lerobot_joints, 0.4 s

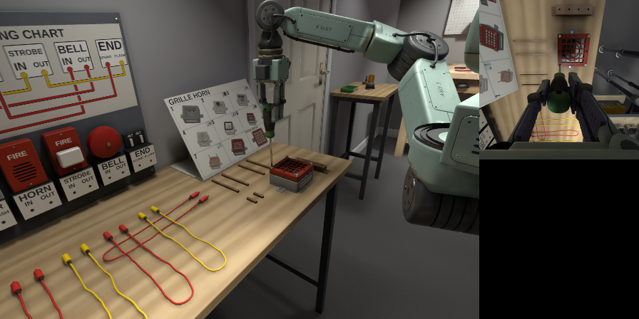R joints 59 119 -70 95 -58 105 124, 674 -25 233, 0 1 -100, -98 -20 0, 31. Torso joints 615. Base. Camera 131 483 449, 73 -52 -44, -60 -80 -6
{"j1.pos": 59.2, "j2.pos": 118.9, "j3.pos": -69.8, "j4.pos": 95.0, "j5.pos": -57.9, "j6.pos": 105.0, "j7.pos": 124.0, "grip.pos": 26, "t1.pos": 614.7, "forward.pos": 0.0, "left.pos": 0.0, "turn_left.pos": 0.0}

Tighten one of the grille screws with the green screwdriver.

{"j1.pos": 57.0, "j2.pos": 114.6, "j3.pos": -66.1, "j4.pos": 95.0, "j5.pos": -61.5, "j6.pos": 109.4, "j7.pos": 92.6, "grip.pos": 18, "t1.pos": 614.6, "forward.pos": 0.0, "left.pos": 0.0, "turn_left.pos": 0.0}
